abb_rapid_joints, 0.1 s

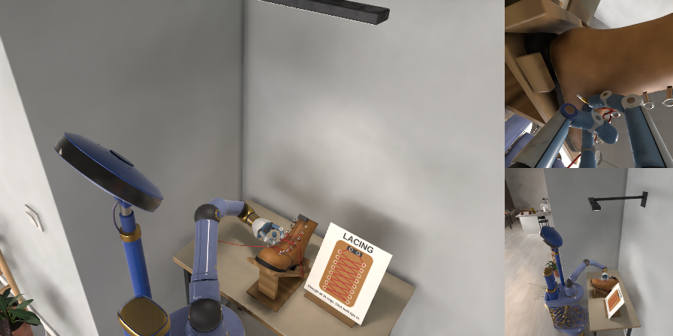R joints -44 57 -27 78 -43 100 129, 515 16 950, -16 -98 -12, 0 -12 99, 15, tips 0 27 98, 6 4 135, -11 4 136. Torso joints 439. Base. Camera -517 -618 2174, 65 50 -57, 62 -78 2
MoveAbsJ [-44.2,57.3,-27.3,77.6,-43.5,100.4,129.5], vmax, fine, tool0;
g_MoveTo 14.8;
Set_thumb [0.0,27.3,97.8];
Set_index [6.1,4.4,134.7];
Set_middle [-10.8,3.8,135.8];
Set_torso [438.9];
Set_base [0.0,0.0,0.0];

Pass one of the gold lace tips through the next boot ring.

MoveAbsJ [-44.4,57.4,-27.3,76.9,-43.4,101.0,129.1], vmax, fine, tool0;
g_MoveTo 13.0;
Set_thumb [0.0,27.2,99.8];
Set_index [4.4,3.2,134.8];
Set_middle [-10.1,4.6,135.8];
Set_base [0.0,0.1,0.0];
